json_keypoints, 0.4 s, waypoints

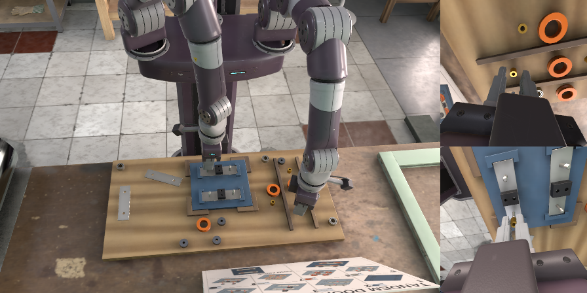R 355 -31 74, 0 -7 -100, 100 0 0, 11. L 499 212 48, 0 0 -100, -92 38 0, 26. Base. Camera 938 -75 899, -61 8 -79, 10 100 3
{"right": {"points": [355.6, -22.7, 194.0, 339.9, -31.2, 74.4, 371.0, -31.1, 74.3]}, "left": {"points": [499.8, 212.0, 168.4, 477.9, 221.1, 48.5, 520.8, 203.4, 48.3]}, "base": [0.0, 0.0, 0.000]}

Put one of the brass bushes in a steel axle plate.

{"right": {"points": [355.8, -22.6, 189.6, 345.6, -31.2, 69.9, 365.6, -31.1, 69.9]}}
